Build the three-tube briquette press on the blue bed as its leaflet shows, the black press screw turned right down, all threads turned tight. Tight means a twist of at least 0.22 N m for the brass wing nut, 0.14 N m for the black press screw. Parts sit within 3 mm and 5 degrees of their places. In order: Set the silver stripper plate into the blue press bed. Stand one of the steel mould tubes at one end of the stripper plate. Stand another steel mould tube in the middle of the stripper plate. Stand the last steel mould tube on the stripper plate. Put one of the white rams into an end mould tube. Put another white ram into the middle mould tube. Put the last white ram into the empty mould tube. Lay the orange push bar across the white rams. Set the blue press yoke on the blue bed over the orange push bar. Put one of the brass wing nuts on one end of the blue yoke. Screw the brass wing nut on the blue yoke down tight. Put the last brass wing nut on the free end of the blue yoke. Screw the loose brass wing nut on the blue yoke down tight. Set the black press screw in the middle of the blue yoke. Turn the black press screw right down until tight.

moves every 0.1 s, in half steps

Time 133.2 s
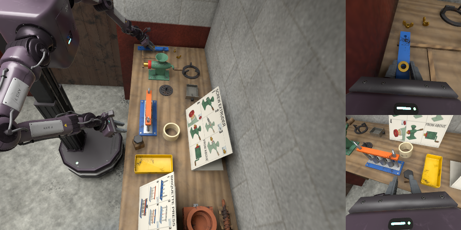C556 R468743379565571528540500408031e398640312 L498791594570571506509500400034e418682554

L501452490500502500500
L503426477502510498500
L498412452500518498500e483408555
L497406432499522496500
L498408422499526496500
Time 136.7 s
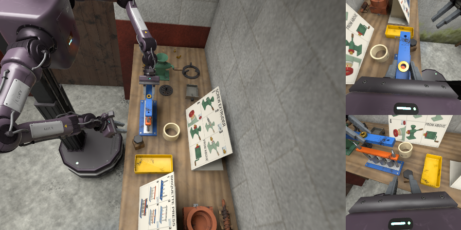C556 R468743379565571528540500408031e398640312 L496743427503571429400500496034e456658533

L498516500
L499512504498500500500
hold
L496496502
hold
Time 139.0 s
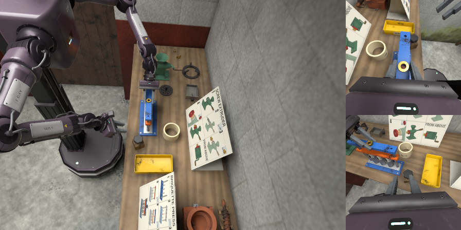C556 R468743379565571528540500408031e398640312 L496752427502571429400499496034e456662529

L498514502
L496514502
L498506502
L496500502
hold
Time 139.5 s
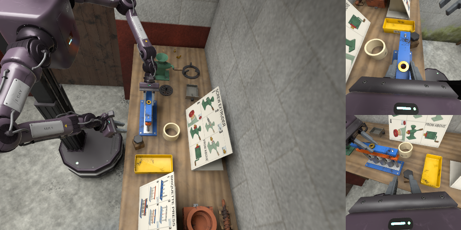C556 R468743379565571528540500408031e398640312 L496755426502571429400499496034e456665528

hold
hold
hold
L496500502500500500512
hold
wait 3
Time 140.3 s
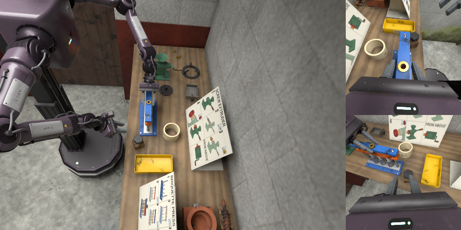C556 R468743379565571528540500408031e398640312 L496755426502571429400499496046e456665527

hold
L498498502
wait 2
L498478502500500500497e506484501
L495456509500498500497
L486454532500486500500
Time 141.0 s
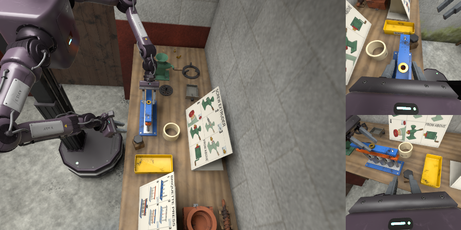C556 R468743379565571528540500408031e398640312 L496751427503571430400499495046e456661530

L475460560500472500500
L468470581500464498500
L461482592498460498500
L461486594498458500500
L463488591500456500500
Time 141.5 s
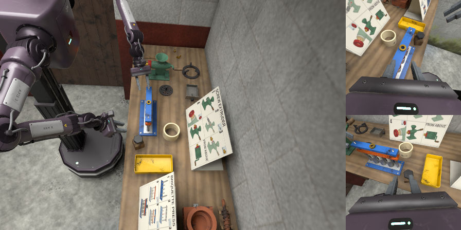C556 R468743379565571528540500408031e398640312 L487744449527571435408500462043e439658554

L463488591500456500500
L461488594500458500500
L462488596500458500500
L462488596500458500500
L463488589500460498500
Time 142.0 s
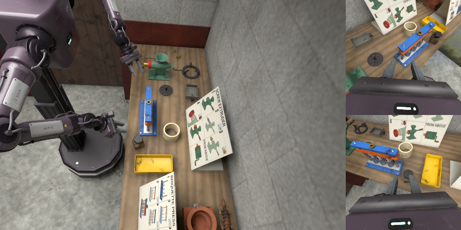C556 R468743379565571528540500408031e398640312 L477740475551571452431500427043e414653569

L466490581500464498500
L472492568500470500500
L478492553500476500500
L484494536500482500500
L489498524500488500500
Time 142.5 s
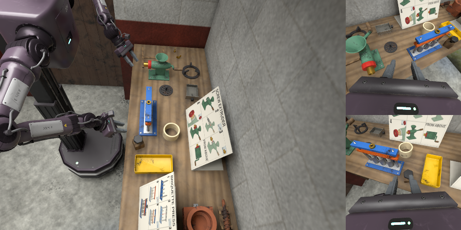C556 R468743379565571528540500408031e398640312 L470738492562571467453500412043e399646573

L494498513
hold
hold
hold
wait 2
L498502498
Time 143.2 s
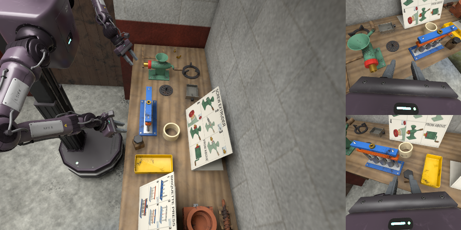C556 R468743379565571528540500408031e398640312 L470738493563571468455500411043e398646574

hold
L498500498
hold
hold
hold
B499503494
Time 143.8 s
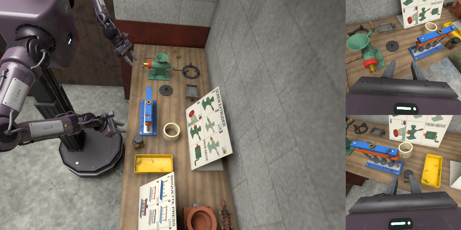C556 R468743379565571528540500408031e398640312 L470738493563571468455500411043e398646573

B499508484
B498514472
B498520462
B497525452
B497529444
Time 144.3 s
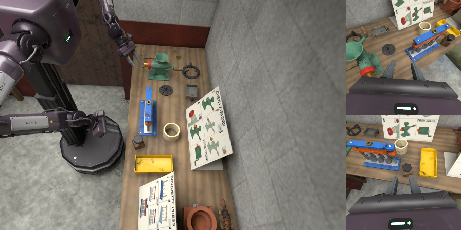C556 R457743377568571519527500404031e381640319 L475738489558571460443500418043e412646579

B497532437
B497535432
B496537427
B497538424
B497538424
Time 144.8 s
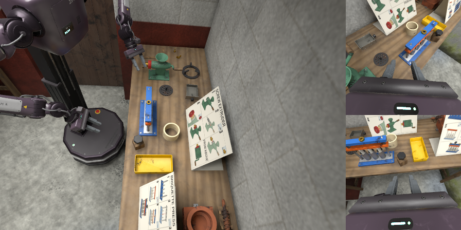C556 R435743378571571499499500400031e347640341 L483738481545571445423500437043e447646583

B497538426
B497536429
B497534433
B497531439
B497527447
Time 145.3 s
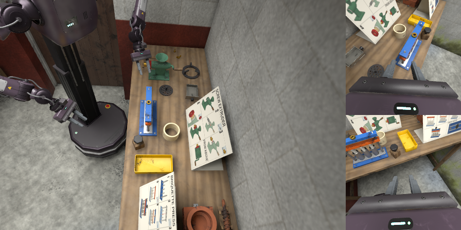C556 R417743383569571482475500403031e320640372 L488738472530571436410500457043e481646579

B497522456
B498517466
B499511476
B499506487
hold
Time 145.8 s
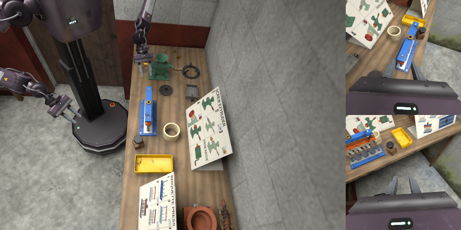C556 R408743387566571474464500407031e311640388 L490738467523571433405500468043e495646574

hold
L497498500
hold
hold
hold
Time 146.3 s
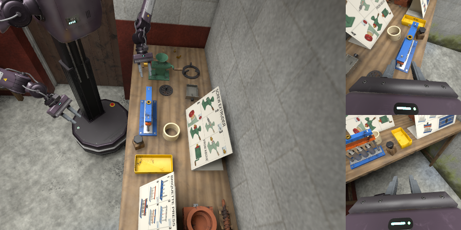C556 R408743387566571475464500407031e311640388 L489738467523571433405500468043e495646574

E507500
E530500
E562500
E594500
E619500
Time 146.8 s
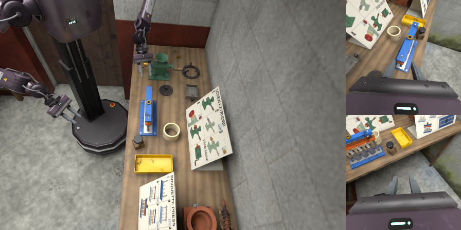C556 R408743387566571475464500407031e311640388 L489738467523571433405500468043e495646574

E631500
E628500
E611500
E582500
hold
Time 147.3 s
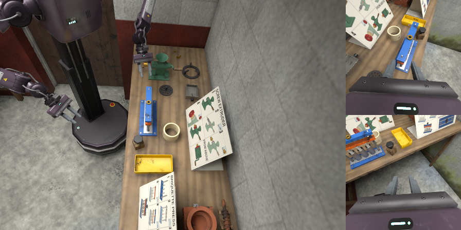C556 R408743387566571475464500407031e311640388 L490738467523571433405500468043e495646574

hold
hold
hold
hold
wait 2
L522500509502492500500
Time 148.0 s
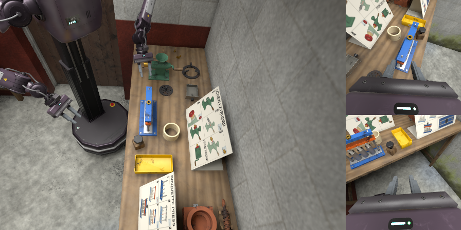C556 R408743387566571475464500407031e311640388 L490738467523571433406500467043e495646574

L547500516506484502500
L571500523510478504500
L591500527512472506500
L601502530512468508500
L603502532514468508500
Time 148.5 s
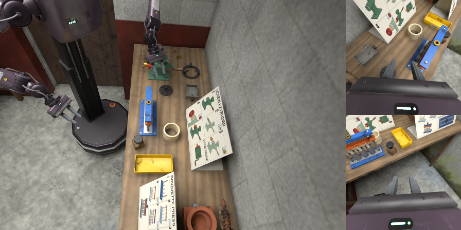C556 R408743387566571475464500407031e311640388 L514739473534578448417499444043e494643576

L601500542514466508500
L596500551512464508500
L586502565512464510500
L575502579512466512500
L565500588510466512500
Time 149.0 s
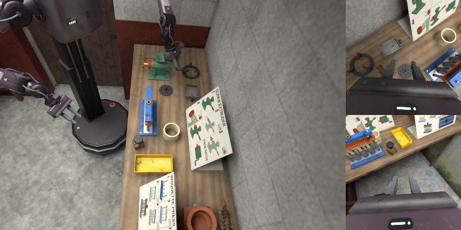C556 R408743387566571475464500407031e311640388 L539739491539587470440499420043e494641576

L557500594510466512500
L551500598510466512500
L547502598508466512500
L539512599506466514500
L532520601505466516500
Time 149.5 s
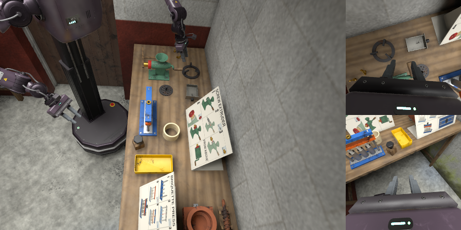C556 R408743387566571475464500407031e311640388 L551741515535593487466499406043e491639579

L520532601505466516500
L509544598504464514500
L497552594504464514500
L491558588501466516500
L487562586499468516500
